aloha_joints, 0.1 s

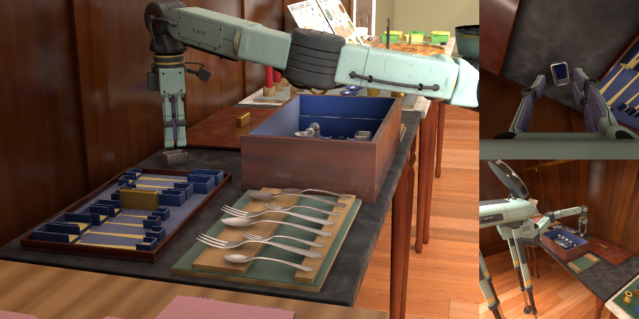R joints -41 101 86 67 81 98 123, 849 71 845, 0 0 -100, -49 87 0, 49. Torso joints 543. Base. Camera 265 1359 1197, 31 -91 -28, -95 -31 -2
[-0.708, 1.766, 1.496, 1.162, 1.418, 1.717, 2.152, 0.41, 0.543, 0.000, 0.000, 0.000]

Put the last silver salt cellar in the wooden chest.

[-0.710, 1.766, 1.496, 1.165, 1.417, 1.715, 2.138, 0.41, 0.543, 0.000, 0.000, 0.000]
